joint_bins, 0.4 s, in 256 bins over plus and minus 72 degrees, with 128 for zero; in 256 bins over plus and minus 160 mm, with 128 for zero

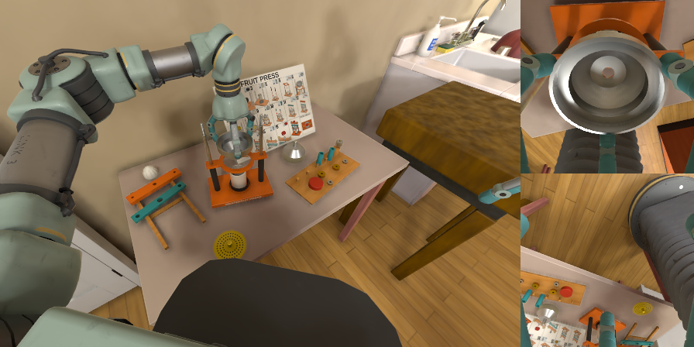R joints 126 73 -93 121 -121 144 46, 333 -371 340, 0 0 -100, -64 77 0, 142, tips 0 -82 147, 71 41 147, -71 41 147. L joints 100 32 -93 84 -120 113 -21, 560 186 218, 0 0 -100, 82 -58 0, 101, tips 0 59 147, 50 -28 147, -51 -29 147. Torso joints 323. Base. Camera 104 14 598, 67 14 -73, 20 -98 0

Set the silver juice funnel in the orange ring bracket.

128 128 128 128 128 128 128 255 128 128 128 128 128 128 128 128 128 123 129 128 129 126 124 131 154 128 128 128 128 128 128 128 128 128 128 128 128 128
